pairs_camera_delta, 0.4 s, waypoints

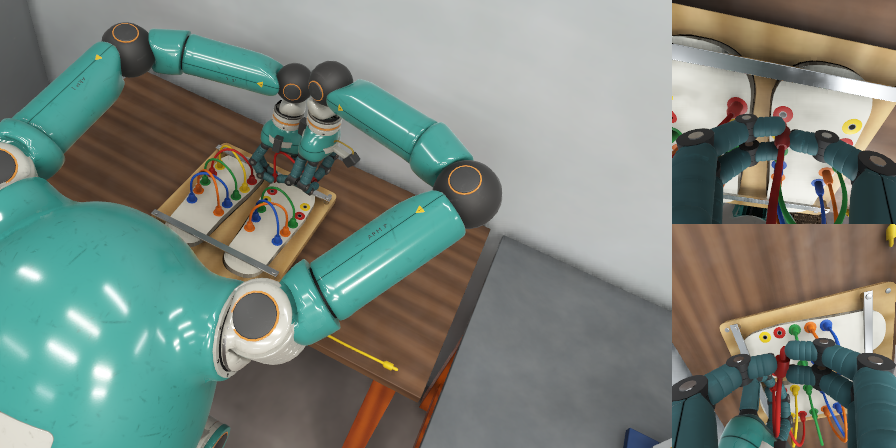R -44 -78 1131, -15 63 76, -60 56 -58, 6, tips 0 -14 130, 12 9 131, -12 8 130. L -129 -92 1244, -23 71 66, 93 36 -7, 1, tips 0 12 129, 12 -7 131, -12 -6 130. Base. Camera 1752, 15 -63 -76

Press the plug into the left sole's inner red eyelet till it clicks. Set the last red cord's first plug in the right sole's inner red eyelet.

R: position x=-4 y=+4 z=+3 rotation rx=+0.3 ry=-0.3 rz=+0.7 grip=-6 thumb thumb_x=+0 thumb_y=+6 thumb_z=-3 index index_x=+0 index_y=-5 index_z=-2 middle middle_x=+0 middle_y=-5 middle_z=-3 | L: position x=-3 y=+7 z=+3 rotation rx=-1.2 ry=+1.4 rz=+1.3 grip=-1 thumb thumb_x=+0 thumb_y=-3 thumb_z=-1 index index_x=+0 index_y=+5 index_z=-3 middle middle_x=+0 middle_y=+4 middle_z=-2 | base forward=+0 left=+0 turn_left=+0.0
